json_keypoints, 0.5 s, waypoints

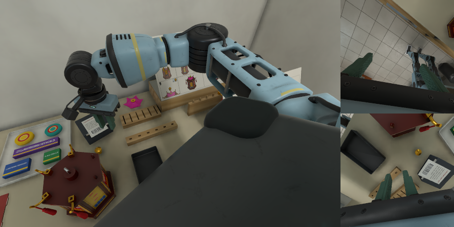R 513 -143 988, 0 1 -100, 81 58 0, 27. L 279 402 1147, 1 0 -100, 0 -100 0, 110. Base. Head -45 46. Camera 123 -57 1395, 49 -49 -72, -71 -71 0
{"right": {"points": [512.8, -144.7, 1107.6, 493.7, -157.0, 987.5, 531.4, -129.8, 987.7]}, "left": {"points": [278.7, 402.2, 1267.3, 279.6, 337.5, 1147.1, 279.3, 467.5, 1147.5]}, "base": [0.0, 0.0, 0.000], "head": [-0.785, 0.808]}

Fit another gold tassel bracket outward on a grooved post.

{"right": {"points": [498.3, -289.0, 1089.2, 474.7, -286.5, 969.3, 521.2, -287.5, 969.2]}, "left": {"points": [278.8, 402.2, 1267.0, 279.5, 337.7, 1146.8, 279.2, 467.7, 1147.3]}}
